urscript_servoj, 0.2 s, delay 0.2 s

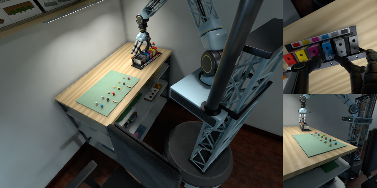R joints 25 46 29 92 -23 49 -72, 783 -55 928, -1 6 -100, 11 99 5, 25, tips 0 -26 176, 30 113 166, 0 23 178, -30 111 168. Torso joints 516. Base. Camera -237 684 1606, 60 -38 -70, -61 -79 -9
servoj([0.4358, 0.8013, 0.4998, 1.6030, -0.3973, 0.8571, -1.2600])
rq_move(213)
set_thumb([0.000, -0.026, 0.176])
set_index([0.030, 0.113, 0.166])
set_middle([0.000, 0.023, 0.178])
set_ring([-0.030, 0.111, 0.168])
set_torso([0.516])
set_base([0.000, 0.000, 0.0000])

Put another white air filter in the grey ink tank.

servoj([0.4029, 0.7524, 0.5106, 1.6476, -0.3818, 0.8570, -1.2143])
rq_move(215)
set_thumb([0.000, -0.025, 0.176])
set_index([0.030, 0.124, 0.157])
set_ring([-0.030, 0.120, 0.161])
